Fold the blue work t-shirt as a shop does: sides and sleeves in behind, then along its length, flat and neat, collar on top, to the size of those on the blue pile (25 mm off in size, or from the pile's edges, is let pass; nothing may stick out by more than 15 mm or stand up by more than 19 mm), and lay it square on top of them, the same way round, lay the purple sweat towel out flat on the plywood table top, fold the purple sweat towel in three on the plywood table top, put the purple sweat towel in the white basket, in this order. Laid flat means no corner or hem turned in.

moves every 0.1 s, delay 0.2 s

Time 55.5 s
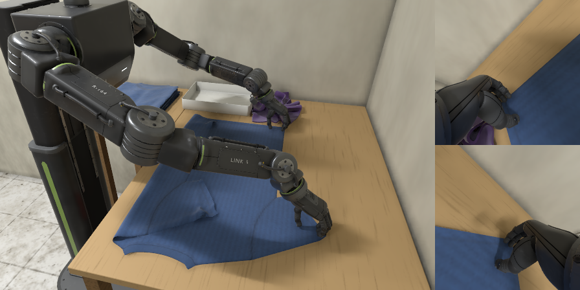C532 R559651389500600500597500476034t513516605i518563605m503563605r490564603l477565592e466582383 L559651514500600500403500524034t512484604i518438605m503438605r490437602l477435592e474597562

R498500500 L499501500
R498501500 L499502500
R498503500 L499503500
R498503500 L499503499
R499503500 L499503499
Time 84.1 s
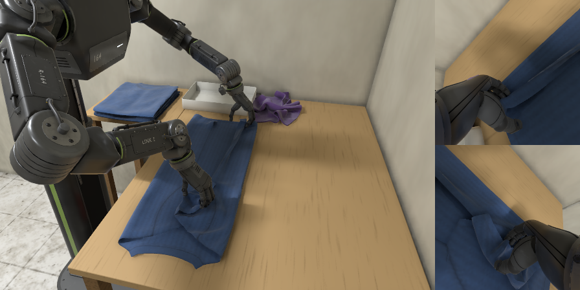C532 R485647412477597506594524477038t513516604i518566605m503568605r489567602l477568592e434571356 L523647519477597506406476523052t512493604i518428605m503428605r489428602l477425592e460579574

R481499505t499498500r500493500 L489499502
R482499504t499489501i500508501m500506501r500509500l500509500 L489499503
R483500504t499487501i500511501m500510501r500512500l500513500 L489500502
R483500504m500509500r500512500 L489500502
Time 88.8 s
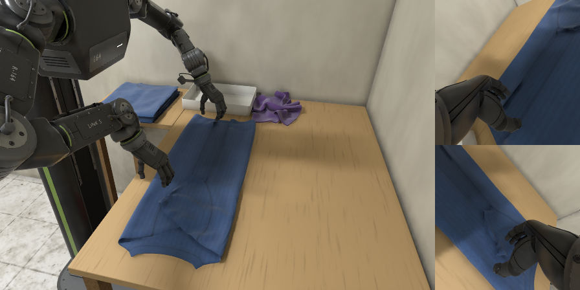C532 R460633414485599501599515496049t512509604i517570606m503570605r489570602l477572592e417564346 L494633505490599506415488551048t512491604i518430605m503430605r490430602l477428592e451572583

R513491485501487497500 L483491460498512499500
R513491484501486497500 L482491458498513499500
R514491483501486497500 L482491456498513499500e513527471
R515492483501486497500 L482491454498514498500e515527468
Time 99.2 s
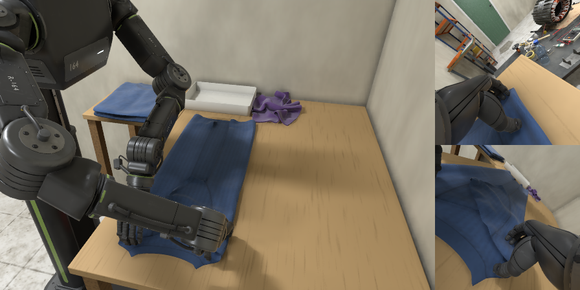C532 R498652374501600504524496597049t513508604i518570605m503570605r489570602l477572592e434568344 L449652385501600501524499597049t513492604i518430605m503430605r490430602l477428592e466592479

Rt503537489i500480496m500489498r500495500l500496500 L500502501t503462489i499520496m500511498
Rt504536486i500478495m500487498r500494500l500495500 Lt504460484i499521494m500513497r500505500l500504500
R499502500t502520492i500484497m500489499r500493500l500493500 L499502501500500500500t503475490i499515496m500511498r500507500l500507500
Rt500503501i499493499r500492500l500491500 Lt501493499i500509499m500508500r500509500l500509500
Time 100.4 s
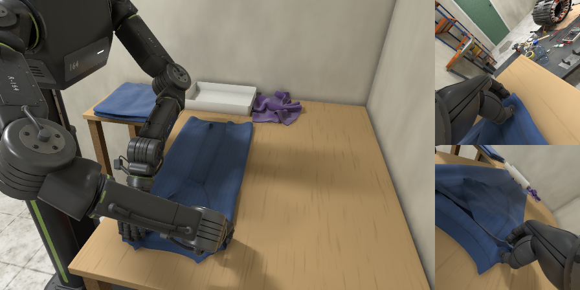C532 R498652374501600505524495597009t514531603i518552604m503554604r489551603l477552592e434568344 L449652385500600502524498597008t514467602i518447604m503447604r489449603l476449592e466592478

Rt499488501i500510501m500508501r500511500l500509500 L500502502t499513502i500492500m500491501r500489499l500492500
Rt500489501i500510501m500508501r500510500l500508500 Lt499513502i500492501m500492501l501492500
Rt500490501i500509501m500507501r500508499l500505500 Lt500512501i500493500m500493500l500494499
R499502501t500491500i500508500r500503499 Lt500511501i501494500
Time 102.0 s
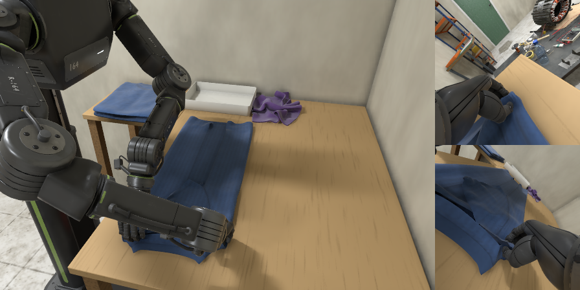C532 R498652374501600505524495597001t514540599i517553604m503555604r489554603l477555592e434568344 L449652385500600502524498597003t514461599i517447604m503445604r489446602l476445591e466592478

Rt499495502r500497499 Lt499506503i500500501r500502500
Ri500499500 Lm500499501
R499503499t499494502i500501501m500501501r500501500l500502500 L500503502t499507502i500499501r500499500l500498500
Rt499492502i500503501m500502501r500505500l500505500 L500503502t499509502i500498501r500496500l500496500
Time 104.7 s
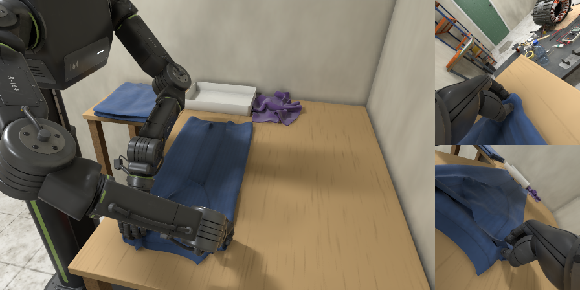C532 R498652374501600505524495597001t514537602i518550605m504550604r489546603l477547592e434568344 L449652385500600502524498597000t513463602i517449605m504450604r489454602l477453591e466592478

R499503500
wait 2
R499502500499500500500 L500502500
R499500499498500500500 L500500500
R498498498497500500500 L500498498499500500500
R498496497 L499496497
R498495496497500500500 L498494495498500500500
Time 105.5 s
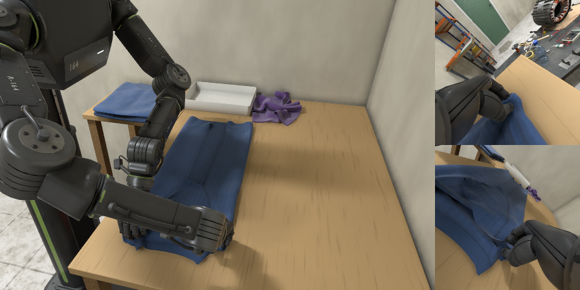C532 R498652374501600504524496597001t514537601i518550605m504550605r489545602l477546592e434568344 L449652385500600502524498597000t513463602i516449605m504450604r489454602l477453591e466592478

R498494495497500501500 L497494494t505469479
R497494494 L496494493
R497495492 L496495492i500524489
R497495491499500500500 L496495491
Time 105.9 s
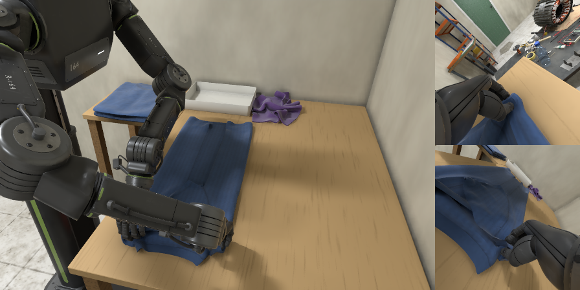C532 R498650372500600501524499597000t514537601i517550605m504550605r489545602l477546592e433566342 L449651383500600501524499597000t514462601i516449605m504450604r489455602l477453591e466592478

R497496489 L497496489
R496496488 L496496488m500511495
R496497486 L496497487l500501500
R496497486 L495497487
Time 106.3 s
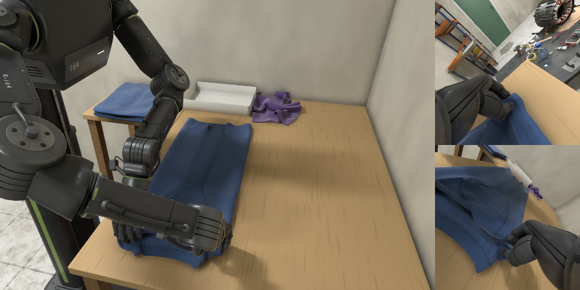C532 R497649369500600500524500597000t514537601i517550605m504550605r489545602l477546592e432565341 L448649380500600501524499597000t515461601i518448606m504450604r489455602l477453591e465591474

R496497486 L495498487
R496498488 L495498488
R496499488 L496499489
R496499490 L496499490e496494487
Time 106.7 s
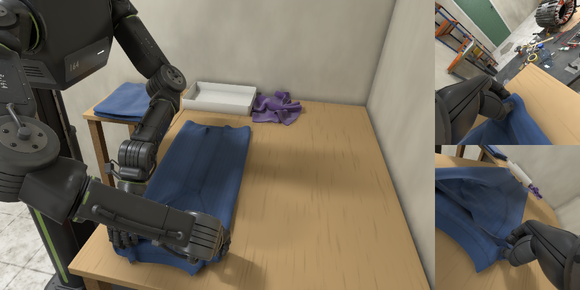C532 R496648364500600500524500597000t514537601i517550605m504550605r489545602l477546592e431565340 L446649375500600501524499597000t515461601i518448606m504450605r489455602l477454591e463590470

R497499491 L497499492e499493489
hold
hold
R499499500
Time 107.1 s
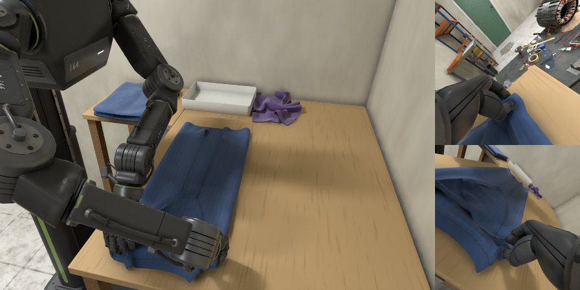C532 R495648360500600500524500597000t514537601i517550605m504550605r489545602l477546592e430565339 L445648371500600501524499597000t515461601i518448606m504450605r489455602l477454591e461588466

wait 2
R499496502499500500500 L499496502
R499492504 L500492504499500500500e500503505
R500488506498500500500 L500489505498500500500e501505509
R501486508 L500487507e501506511
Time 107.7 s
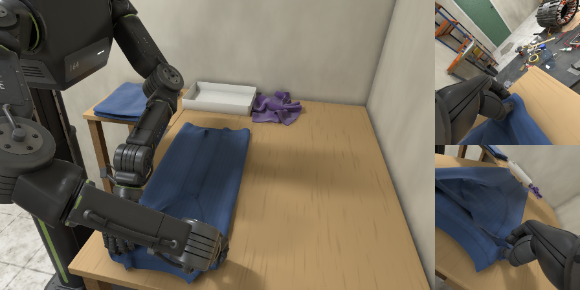C532 R495648360500600500524500597000t514537601i517550605m504550605r489545602l477546592e429565339 L445648371500600501524500597000t515461601i518448606m504450605r489455602l477454591e462588465

R501485509498500500500 L500486508498500500500
R500485509498500501500 L501485509498500500500
R501484510497500501500e503486497 L501484510497500500500
R502484511t505531479 L501484511
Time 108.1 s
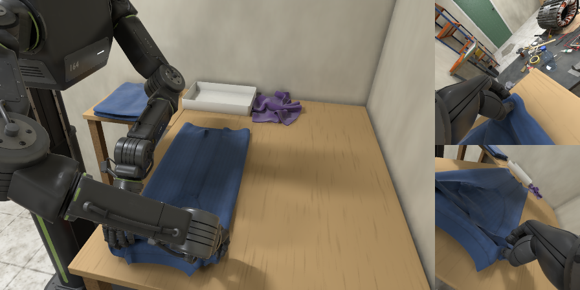C532 R495644361500600498524502597000t514537601i517550605m504550605r489545602l477546592e429562338 L446644373500600499524501597000t515461601i518448606m504450605r489455602l477454591e462590469

R502483513497500501500 L501484512497500501500
R502484514497500501500i499476489 L501484513497500501500i498525488
R502484515497500501500m500488495 L501485515496500501500
R503485516497500501500r500499500l500499500 L502485517496500501500
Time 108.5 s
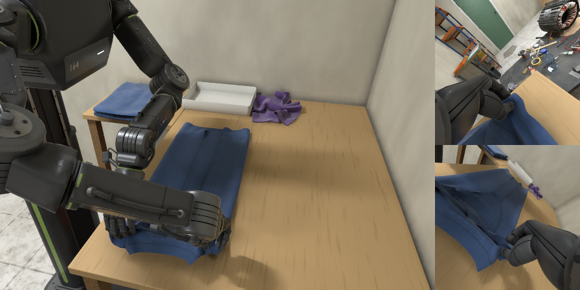C532 R496639364499600495524505597000t514537602i517551605m504550605r489545602l477546592e430558336 L446639376500600496524504597000t515461601i518448606m504450605r489455602l477454591e465590473

R503485518496500501500t505532478 L503485519496500501500
R503485521496500501500i499475488r500498500 L503485520496500501500
R504485523495500501500 L503486522496500501500
R504486525495500501500l500499500 L503486524495500501500
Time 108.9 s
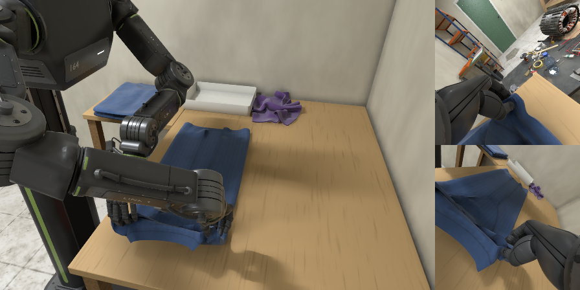C532 R497635369498600491524509597000t514537602i517550606m505550605r489545602l477546592e431555336 L447634381498600491524509597000t515461601i519448606m504450605r489455602l477454591e468591480

R505487526495500501500 L504487526495500501500
R505488527495500501500m499488495 L505489527495500501500
R505491528495500501500e518490511 L505491528495500502500
R505493528495500501500t505533477m500488494 L505494528495500502500t504470479
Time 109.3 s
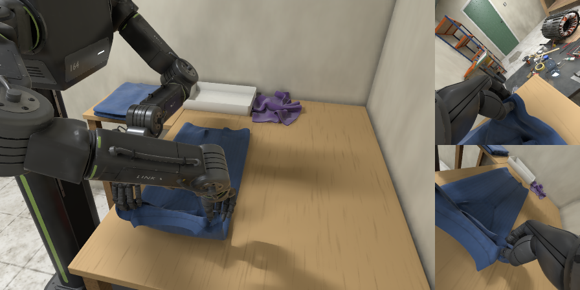C532 R499630376496599486524515596000t514537602i518550606m505549605r489544602l477545592e434551338 L449630388497599486524515596000t515461601i519448606m504450605r489455602l477454591e471591489

R505495529495500501500r501499500 L504496529496500501500
R505497530496500501500m502488494 L504498529496500501500
R505499530496500501500 L505499529497500501500
R505499530r500499500 L505500529497500501500
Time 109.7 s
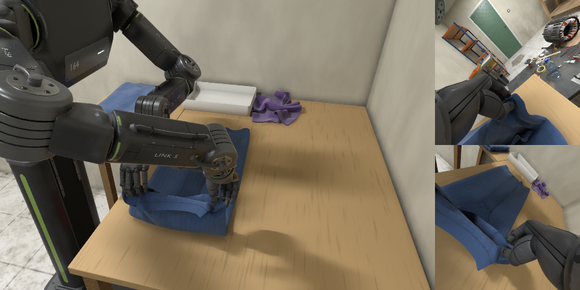C532 R501628385495598480524521595000t514537602i518550606m503549605r489543602l477544592e440548341 L451627397496598480523520595000t515461601i519448606m504450605r489455602l477454591e472591500

R506499530497500500500 L505500530497500501500
R506499530497500500500 L505500530497500501500
R505499530497500500500e521496521 L505500530497500501500
R505499530497500501500e519496521 L505500530497501501500
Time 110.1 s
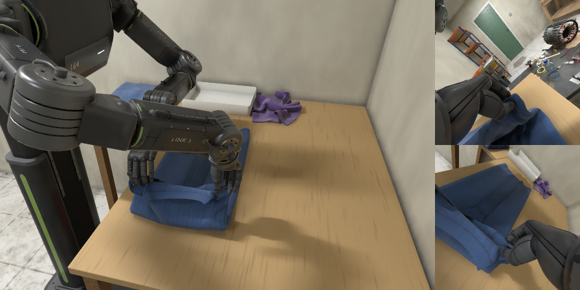C532 R503628395494597476523525594000t514537602i518550606m504549605r490543602l477544592e446548346 L453627406495597476523524594000t515461601i519448606m504450605r489455602l477454591e473591511

R505500529497500501500 L505500529497500501500
R505499529497500501500 L505500529497500501500
R504500528497500500500 L505500528497500500500
R504499528497500500500 L504500528
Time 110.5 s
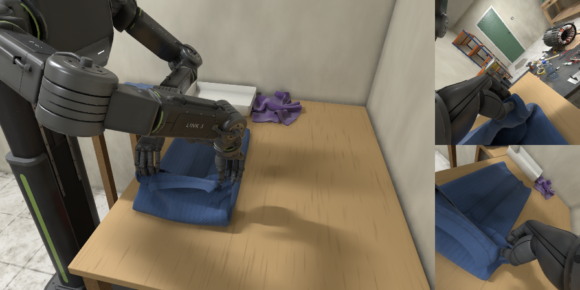C532 R505627404493596473523528593000t514537602i518550606m504549605r490543602l477544592e452547353 L455627415494596473523528593000t515461601i519448606m504450605r489455602l477454591e472589522

R504499527497500500500 L504499527498500500500
R504499527497500500500 L504500526498500501500
R504500526497500500500 L504500525497500501500
R504500525 L504500524
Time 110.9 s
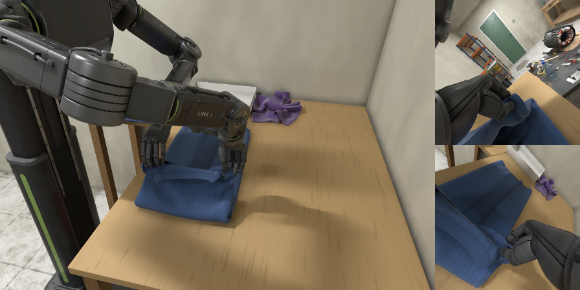C532 R507627413492595469523531592000t514537602i518550606m504549605r490543602l477544592e457547360 L457627425494595470523531592000t515461601i519448606m504450605r489455602l477454591e471585532

R503500523498500500500e513499524 L504500523498500501500
R503499522498500500500e511499522 L503499522498500501500
R503499520e510499521 L502500520498501501500
R503499519498500500500 L502500519
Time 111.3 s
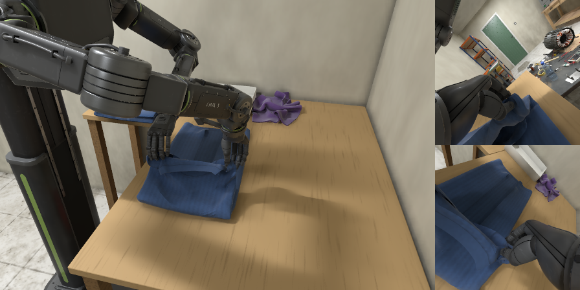C532 R509628422492594467523534591000t514537602i518550606m504549605r490543602l477544592e462548367 L459627433493594467522534591000t515461601i519448606m504450605r489455602l477454591e470580540

R502499518 L502500517499500500500
R502499516498500500500 L503499516499500500500
R502500514 L502499514
R501499512 L502499512499500501500e501488509
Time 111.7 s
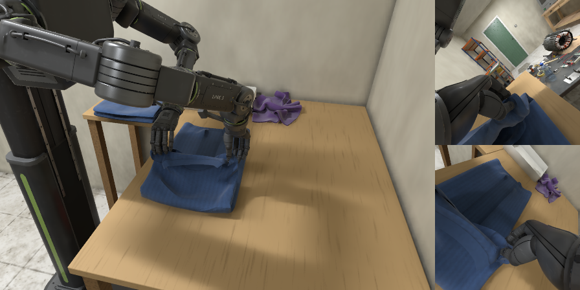C532 R510628428491593465523537590000t514537602i518550606m504549605r490543602l477544592e465547373 L460627439492593465522536591000t515461601i519448606m504450605r489455602l477454591e470575546

R500499508 Le502491505
hold
hold
R499500500 L498500500
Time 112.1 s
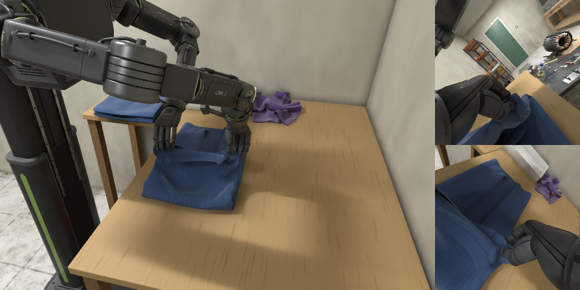C532 R511628432491593463523538590000t514537602i518550606m504549605r490543602l477544592e466548377 L461627444491593464522537590000t515461601i519448606m504450605r489455602l477454591e469572550

L498500500500500499500
hold
R499499499
R499499499
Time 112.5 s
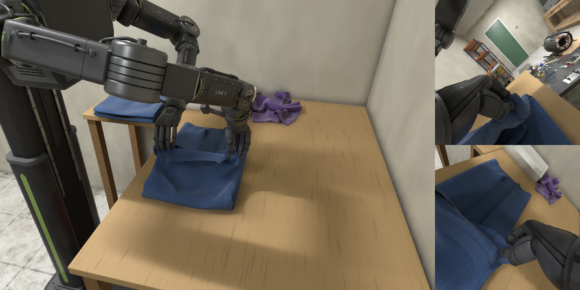C532 R511628433491593464523538590000t514537602i518550606m504549605r490543602l477544592e466548378 L461627444491593464522537590000t515461601i519448606m504450605r489455602l477454591e469571550

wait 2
R499499498 L498499498
L497499497
R498499498
hold
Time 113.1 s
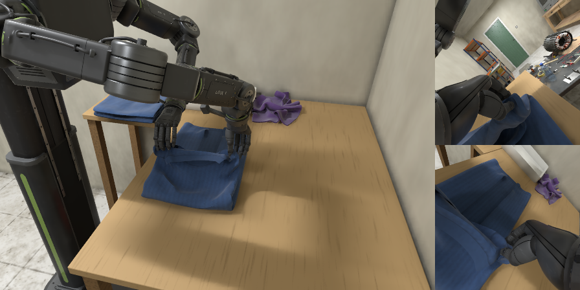C532 R511628433491593464523538590000t514537602i518550606m504549605r490543602l477544592e466548378 L461627444492593464522537590000t515461601i519448606m504450605r489455602l477454591e469571550

hold
R499500499
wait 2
R498499499 B500500501
R498499497 L498500498500501500500 B500500502
R498499496 B500500504
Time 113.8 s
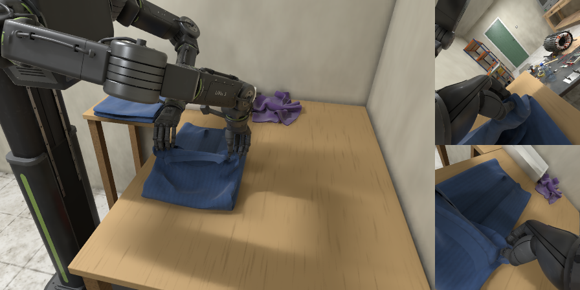C532 R511628432491593464523538590000t514537602i518550606m504549605r490543602l477544592e466548377 L461627443492593464522537590000t515461601i519448606m504450605r489455602l477454591e469572550

R498499495500501500500 L498500497 B500499505
R497499494500502500500 L498499496500501500500 B501499507
R497499492 L498499495500502500500 B501499508
R497500491500502500500 L498499495 B500500509
